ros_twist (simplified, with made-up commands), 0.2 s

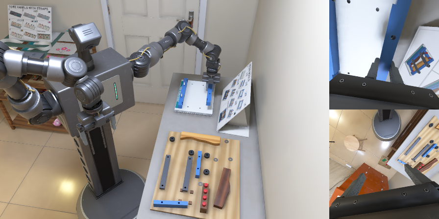R 364 -131 495, 0 0 -100, 0 100 0, 110. L 109 776 92, 0 0 -100, 76 65 0, 28. Base. Camera 1091 -397 1282, -58 46 -67, 63 77 -1

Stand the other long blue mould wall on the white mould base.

right_twist: {linear: {x: 0.000, y: 0.000, z: 0.000}, angular: {x: 0.00, y: 0.00, z: 0.00}}
right_gripper: {position: 0.110}
left_twist: {linear: {x: 0.000, y: 0.000, z: 0.000}, angular: {x: -0.01, y: 0.00, z: -0.01}}
left_gripper: {position: 0.016}
cmd_vel: {linear: {x: 0.000, y: 0.000}, angular: {z: 0.00}}
